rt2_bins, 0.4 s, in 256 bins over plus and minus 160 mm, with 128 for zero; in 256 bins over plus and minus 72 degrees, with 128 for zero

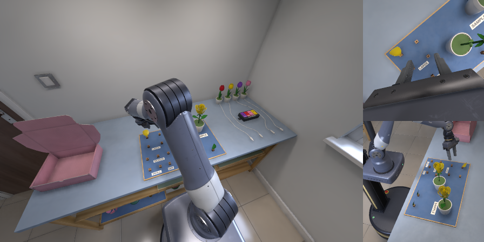R 567 128 185, 23 -29 -93, -39 -90 18, 53. Base. Camera 18 128 751, 67 -23 -70, -32 -95 0

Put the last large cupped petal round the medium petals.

0 180 163 81 149 152 155 133 128 128 128
